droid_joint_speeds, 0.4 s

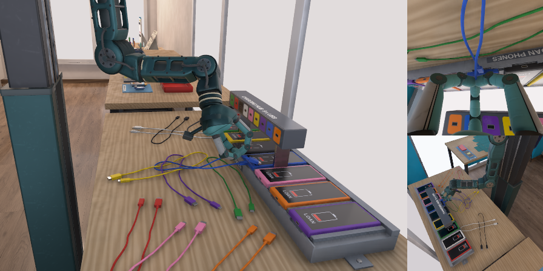R joints 32 -3 97 -32 -77 -58, 391 -241 69, 54 -20 -82, 69 67 28, 0, tips 0 -7 136, 6 4 137, -6 3 137. Torso joints 825. Base. Camera 61 -925 412, 29 89 -36, 95 -30 4

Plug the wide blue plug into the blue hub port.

[0.01, -0.08, 0.12, 0.04, 0.03, -0.21, 1.00, 0.000, 0.000, 0.000, 0.000, 0.000, 0.000, 0.000, 0.000, 0.000, 0.000, 0.000, 0.000, 0.000]
